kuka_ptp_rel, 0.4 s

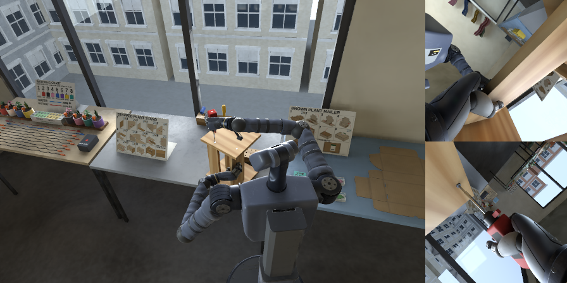R joints 101 -1 -80 87 41 -47 -38, 574 242 1280, 97 22 -10, -24 93 -28, 0, tips 23 33 125, 21 47 113, 5 33 94, -8 32 94, -27 43 104. L joints -2 37 -13 110 -46 54 -9, 458 113 1001, 76 -60 25, 62 78 1, 11, tips 15 -32 124, 21 -58 125, 3 -59 125, -13 -58 121, -28 -56 108. Torso joints 718. Base. Camera -663 232 2225, 74 1 -67, -6 -100 -8

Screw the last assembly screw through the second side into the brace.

R: PTP_REL {A1 -0.22, A2 0.11, A3 -0.09, A4 0.24, A5 -0.32, A6 -0.01, A7 0.18}
L: GRIP(0.0)
